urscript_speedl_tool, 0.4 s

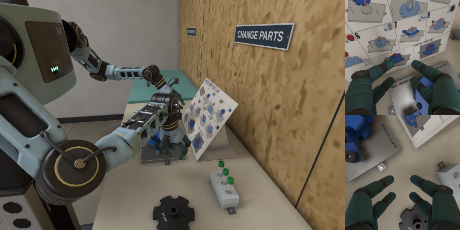R 9 417 539, 16 97 20, 91 -7 -40, 28, tips 18 -23 131, 19 22 131, -19 21 131, -19 -21 131. L 29 362 840, 62 77 -17, -26 0 -97, 31, tips 19 24 131, 19 -23 131, -19 -24 131, -19 23 131. Base. Camera 1378, -1 44 90, 100 1 0

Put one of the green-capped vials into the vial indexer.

speedl(in_tool([-0.081, 0.252, -0.042, -0.11, 0.67, 0.47]), a=5) # right
rq_move(187) # right
set_thumb([0.000, 0.000, 0.000]) # right
set_index([0.000, 0.000, 0.000]) # right
set_middle([0.000, 0.002, 0.000]) # right
set_ring([0.000, 0.000, 0.000]) # right
speedl(in_tool([0.000, 0.001, 0.000, 0.00, 0.00, 0.00]), a=5) # left
rq_move(185) # left
set_thumb([0.000, 0.000, 0.000]) # left
set_index([0.000, 0.000, 0.000]) # left
set_middle([0.000, 0.000, 0.000]) # left
set_ring([0.000, 0.000, 0.000]) # left
set_base([0.000, 0.000, 0.000])
